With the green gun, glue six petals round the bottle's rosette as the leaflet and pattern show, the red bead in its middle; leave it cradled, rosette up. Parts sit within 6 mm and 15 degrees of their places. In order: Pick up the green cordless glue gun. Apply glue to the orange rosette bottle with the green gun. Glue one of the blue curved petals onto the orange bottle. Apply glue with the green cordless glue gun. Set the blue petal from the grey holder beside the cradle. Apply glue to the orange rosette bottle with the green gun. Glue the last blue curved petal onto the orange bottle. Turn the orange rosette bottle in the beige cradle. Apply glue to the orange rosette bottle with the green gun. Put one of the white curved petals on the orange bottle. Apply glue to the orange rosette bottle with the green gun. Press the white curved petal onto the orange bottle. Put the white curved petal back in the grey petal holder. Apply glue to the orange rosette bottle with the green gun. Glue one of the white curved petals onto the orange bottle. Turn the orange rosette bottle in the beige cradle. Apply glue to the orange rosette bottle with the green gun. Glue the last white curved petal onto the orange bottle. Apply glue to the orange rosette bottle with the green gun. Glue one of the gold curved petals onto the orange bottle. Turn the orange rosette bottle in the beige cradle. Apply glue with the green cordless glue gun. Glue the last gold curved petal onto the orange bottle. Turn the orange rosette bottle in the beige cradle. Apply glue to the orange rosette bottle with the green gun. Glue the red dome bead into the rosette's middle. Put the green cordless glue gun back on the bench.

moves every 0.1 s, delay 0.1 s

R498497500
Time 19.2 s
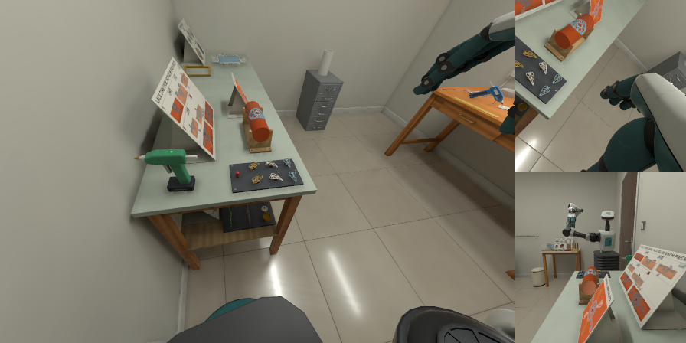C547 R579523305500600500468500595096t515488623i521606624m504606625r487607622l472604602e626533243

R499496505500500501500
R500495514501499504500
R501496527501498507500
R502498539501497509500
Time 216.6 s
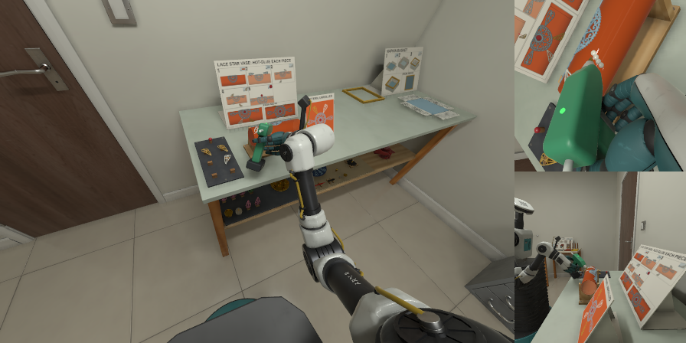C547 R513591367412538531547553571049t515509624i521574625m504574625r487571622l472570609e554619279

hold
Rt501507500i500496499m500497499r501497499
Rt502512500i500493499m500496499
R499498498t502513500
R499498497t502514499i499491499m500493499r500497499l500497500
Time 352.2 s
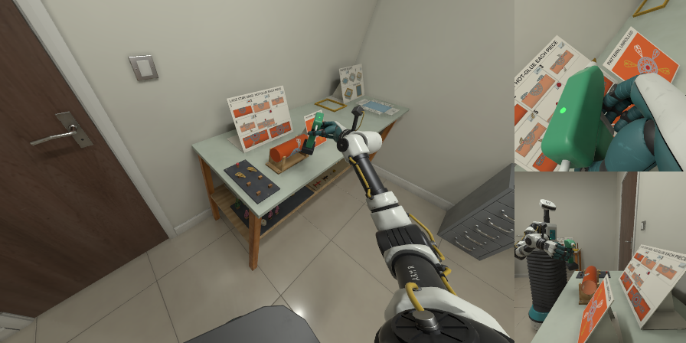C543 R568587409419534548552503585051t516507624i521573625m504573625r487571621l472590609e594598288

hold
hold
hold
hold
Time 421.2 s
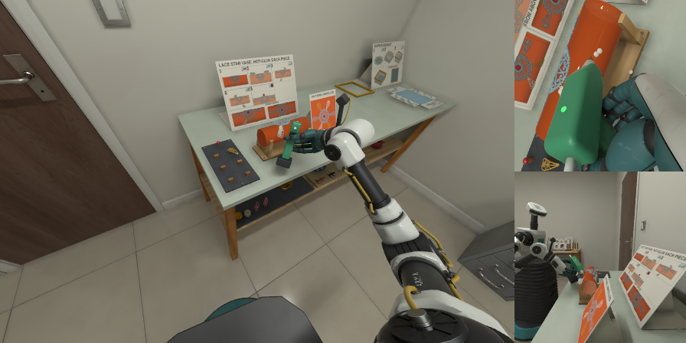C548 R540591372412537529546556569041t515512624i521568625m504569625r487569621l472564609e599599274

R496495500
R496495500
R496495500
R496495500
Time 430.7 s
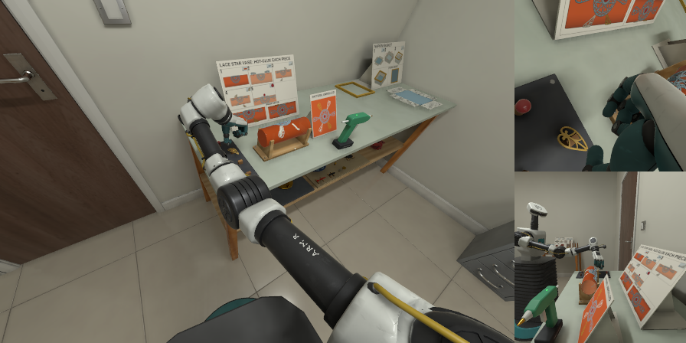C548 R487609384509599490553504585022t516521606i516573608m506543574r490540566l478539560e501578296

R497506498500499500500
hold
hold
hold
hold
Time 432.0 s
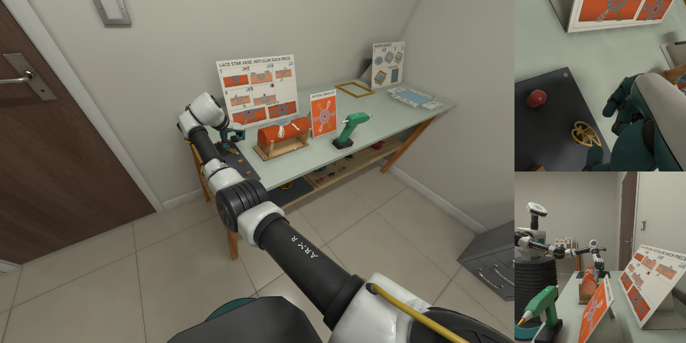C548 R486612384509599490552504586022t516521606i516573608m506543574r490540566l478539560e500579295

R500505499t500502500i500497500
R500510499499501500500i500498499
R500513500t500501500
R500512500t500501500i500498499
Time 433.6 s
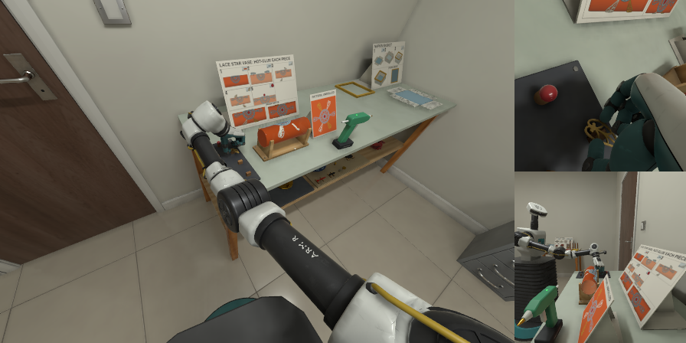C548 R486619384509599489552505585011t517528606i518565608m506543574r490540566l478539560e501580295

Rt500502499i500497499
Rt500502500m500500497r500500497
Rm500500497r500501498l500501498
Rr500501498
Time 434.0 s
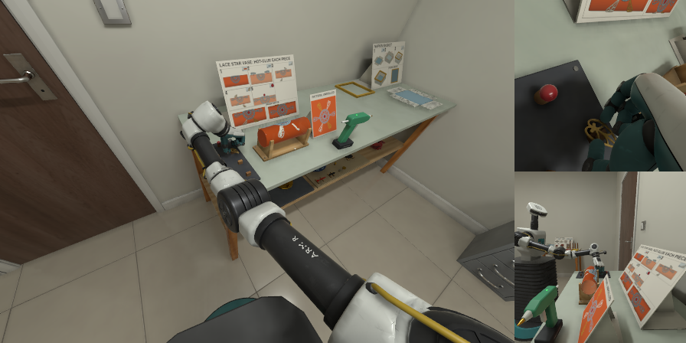C548 R486619384509599489552505585011t517528606i518564608m506543571r490540563l479539557e501580295

R500497498
R500494498
R501488499499498500500
R505477502496491499500
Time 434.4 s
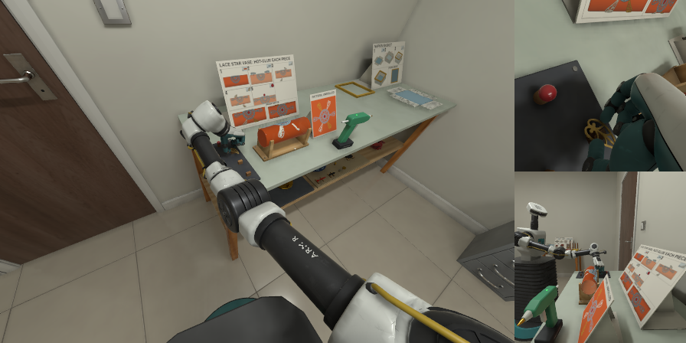C548 R486619384509599489552505585011t517528606i518564608m506543569r490541561l479540555e501580295

R510467505493482499500
R517458507489470498500
R523453509487460498500
R528452509487453498500
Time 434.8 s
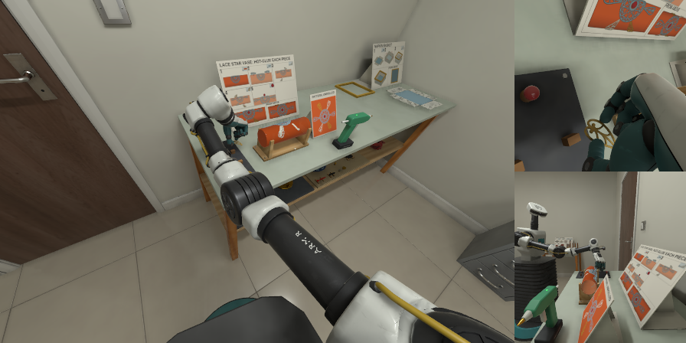C548 R490608386514597482532513594011t517528606i518564608m506543569r490541561l479540555e503576298

R531456508488449500500
R537466506490446501500
R543476506492445502500
R547485507496444504500
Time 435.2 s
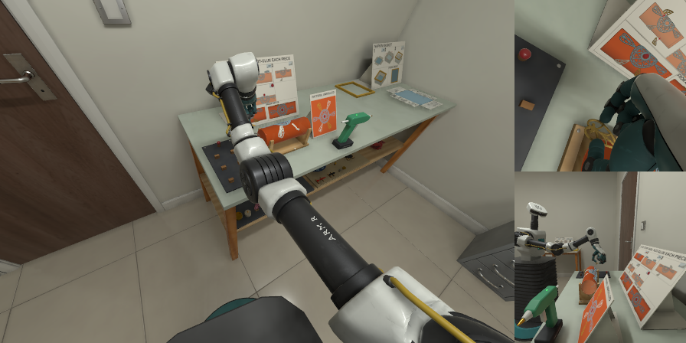C548 R503591389528594481467528590011t517528606i518564608m506543569r490541561l479540555e514568306

R548489508500443507500
R547493507506443508500
R546493506511445509500
R544494505517447510500
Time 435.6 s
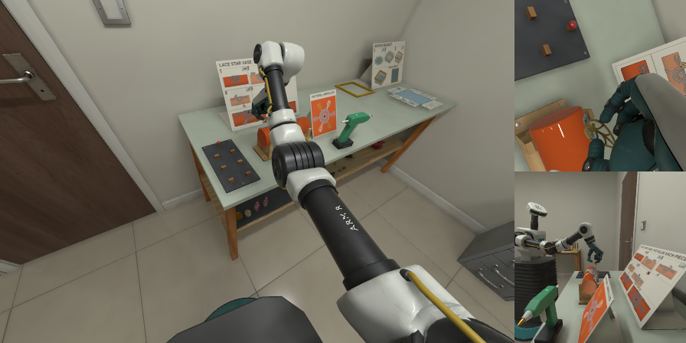C548 R521587393528596504412525540011t517528606i518564608m506543569r490541561l479540555e531565312

R545495504522448510500
R543498501527451508500
R541501499531453507500
R537508495533455503500
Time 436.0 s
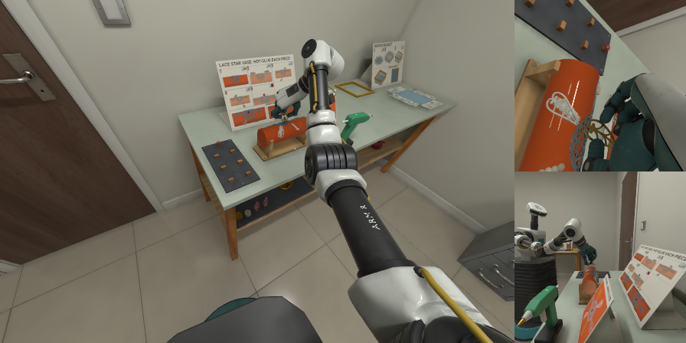C548 R538585397500590543404512476011t517528606i518564608m506543569r490541561l479540555e551567313

R533515493532458500500
R525522491527466498500
R518523492520474498500
R509519495511485499500
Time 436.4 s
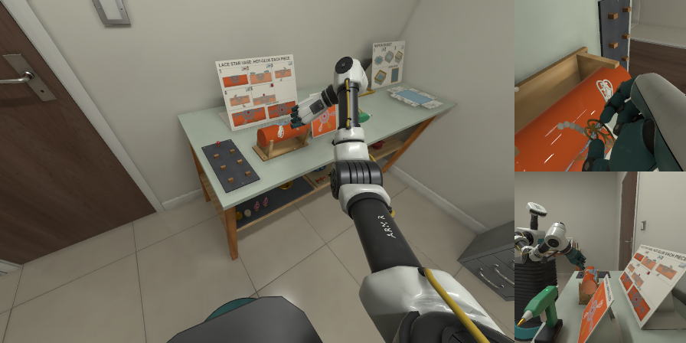C548 R549589396467566568430531436011t517528606i518564608m506543569r490541561l479540555e567575308

R503512498504494499500
hold
hold
R500498498500500500500
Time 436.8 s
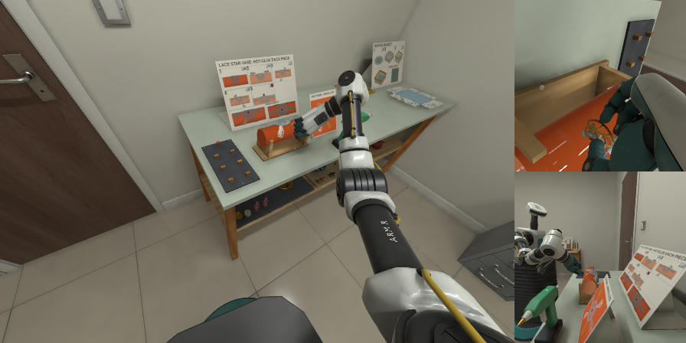C548 R551595395459560569439538430011t517528606i518564608m506543569r490541561l479540555e570578306

hold
hold
R498499499499500498500
R497499500498501495500
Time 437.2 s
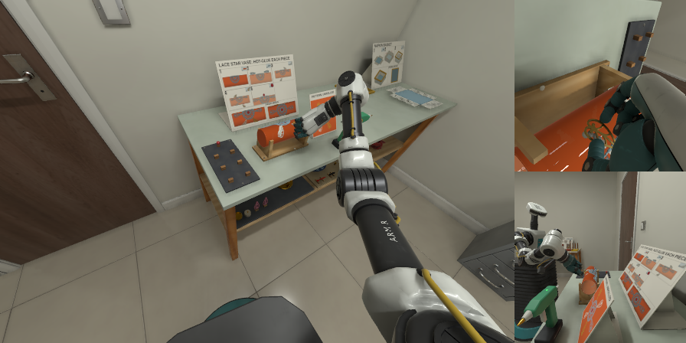C548 R552595395459560569439538430011t517528606i518564608m506543569r490541561l479540555e570578307

R495500501497503492500
R495500502495504489500
R495501502495503490500
R495500502497502493500
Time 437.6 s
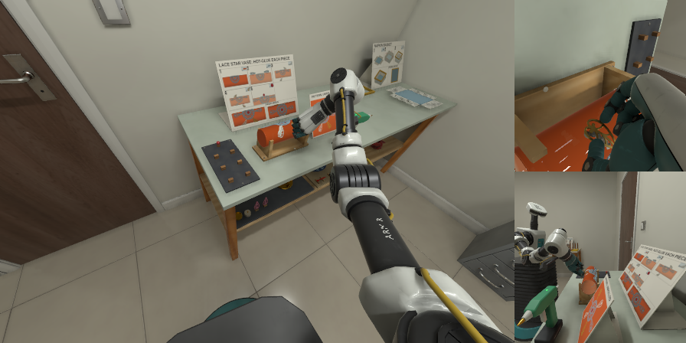C548 R551597396467567567441541430011t517528606i518564608m506543569r490541561l479540555e564576309

hold
R499499499
hold
hold
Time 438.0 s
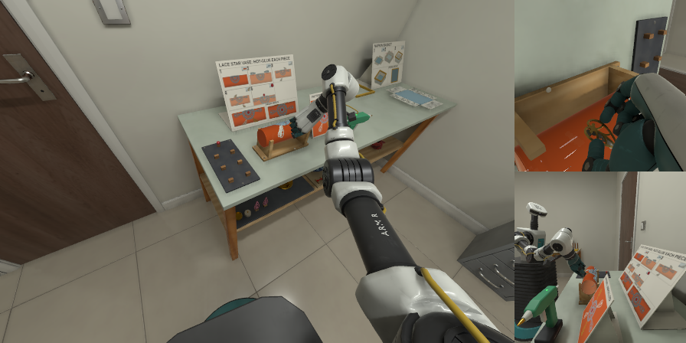C548 R550597397472570565442542430011t517528606i518564608m506543569r490541561l479540555e561573310

hold
R499499499
R498500500
R498501501
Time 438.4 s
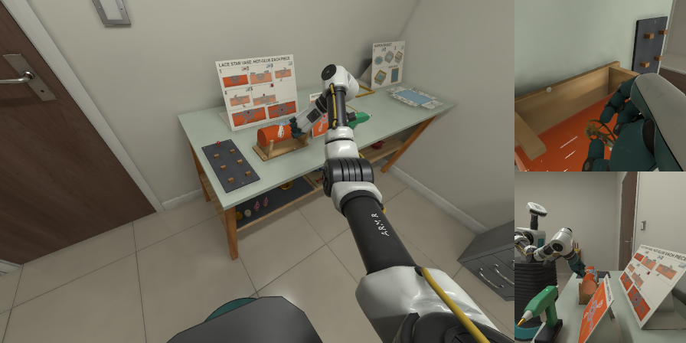C548 R550597398472570565442542430011t517528606i518564608m506543569r490541561l479540555e561573311

hold
R498500500
hold
hold
hold
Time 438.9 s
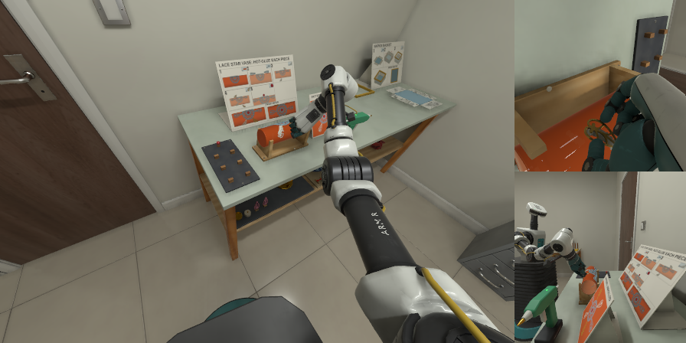C548 R550598398472570565442542430011t518528606i518564607m506543569r490541561l479540555e560572311

R498501500
R498501500500500499500
hold
R498500500499501498500
hold
R497500500499501498500
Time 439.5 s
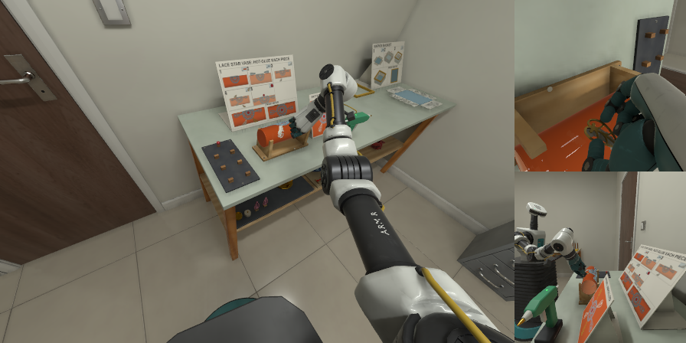C548 R550598398473571565443543430011t518528606i518564607m506543569r490541561l479540555e559572312

R498501500499501499500
hold
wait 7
R498500499
R498499498t499501500i500498500
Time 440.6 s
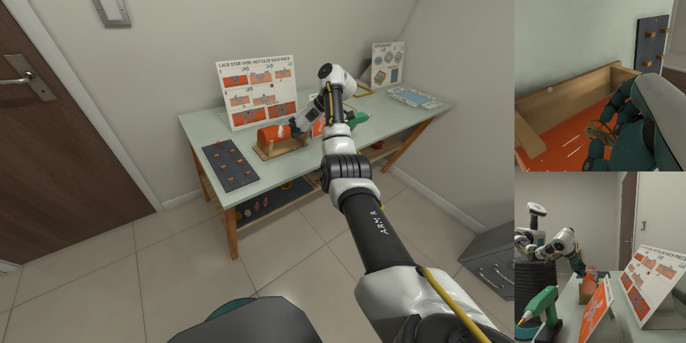C547 R550598399475572565442542430011t518528606i518564607m506543569r490541561l479540555e558571312

Rt499500500i500499500
Rt500499500i500501500
Rt500496501i500503500
Rt499495500i499505500
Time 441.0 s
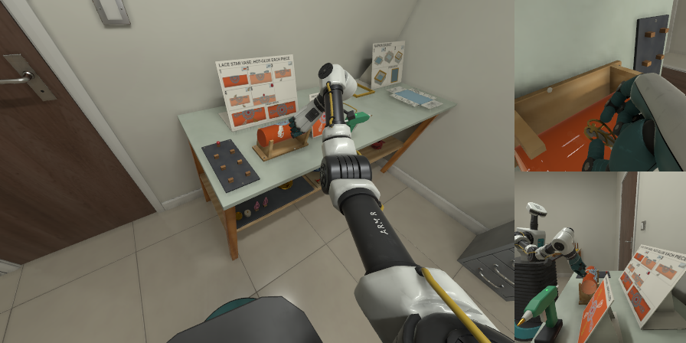C548 R550597398475572565442542430011t517528606i518564607m506543569r490541561l479540555e559572311

hold
Ri499504500
Rt500498500
Rt500499500i499503501
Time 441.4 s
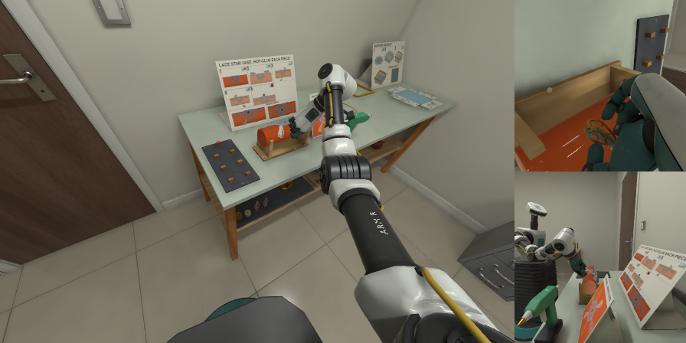C548 R550598398475572564442542430018t517523606i517568606m506543569r490541561l479540555e559572311

R499497498
R500496497
R500495496t500501500
R501493495i500501501
R502487493m500500503r500500502l500500502
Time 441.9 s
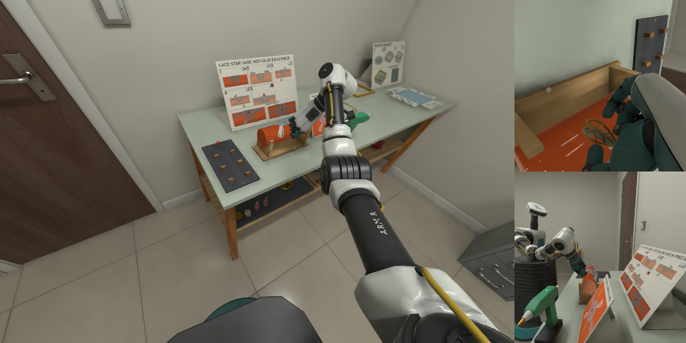C548 R550597397475572565442542430020t517522606i517571607m506543569r490541561l479540555e559572311

R503481492m500500504r500499503l500499503
R503480492m500500504
R501482494m500500503r500500502l501499502
R500489496r500500502
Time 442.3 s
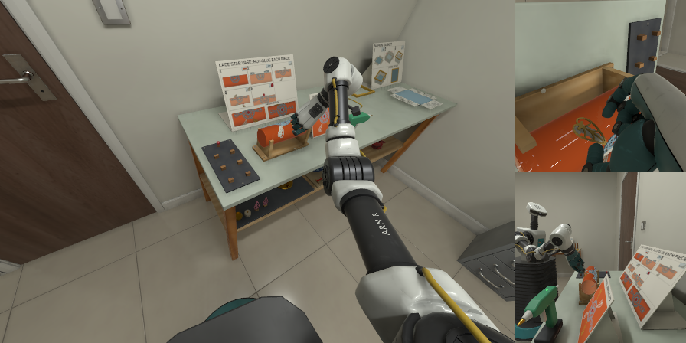C548 R551591395475572565442543430019t517523606i517571608m506543572r490540564l478539558e561572311

hold
Rl500500501
R499498498
hold
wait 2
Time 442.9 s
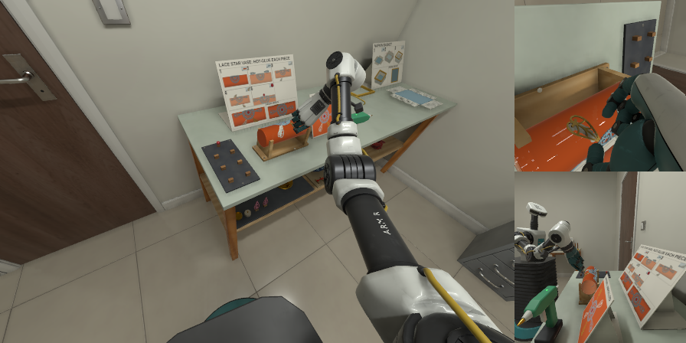C548 R551589395475572565442542430019t517523606i517571608m506543574r490540566l479539560e561571311

R498498497
hold
R499498498
hold
hold
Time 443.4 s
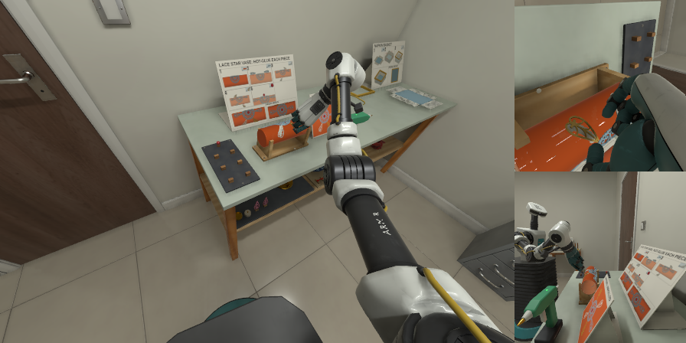C548 R551589395475572565442542430019t517523606i517571608m506543574r490540566l479539560e561572311

hold
Rt500499502i500501502m500500501
Rt501494509i499508510m499501512r500499505l500500501
Rt502482517i501521517m498512533r499502527l501497513
Rt499472515i502527514m498542547r497527550l499509538
Rt500472508i504521506m498554538r496561548l495542546
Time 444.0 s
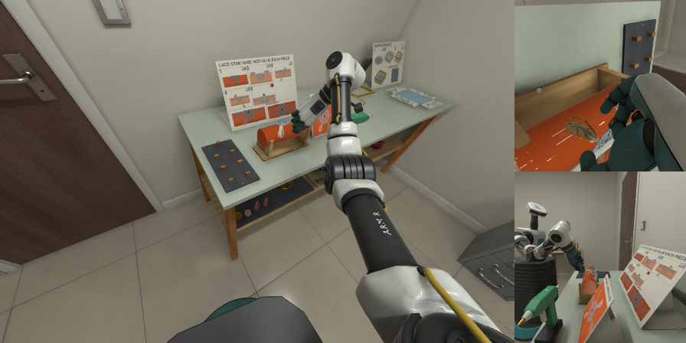C548 R551589395475572565442542430041t518511620i516588623m505548598r490539583l480536568e561572311

Rt498482500i504509500m500545516r498560527l492565527
Rt498492499i503505499m500527502r500535506l494552506
Rr501514498l499524495
Rm500506500r500508499l500507497
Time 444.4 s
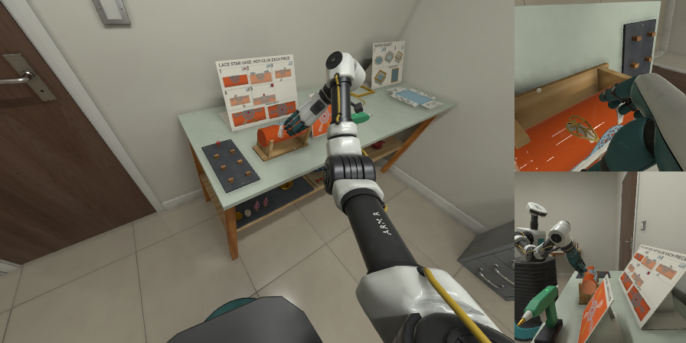C548 R551589395475572565442542430096t516488623i521602625m504603626r487600623l472599605e561572311

Ri500503499r500506499l500505497
R498495498499503500500t500505502i500497501m500497500r500498500l500501500
R497490498497509501500t500507502i500496501m500496500
R493482499494520503500t500505501i500499500m500501500l500498501
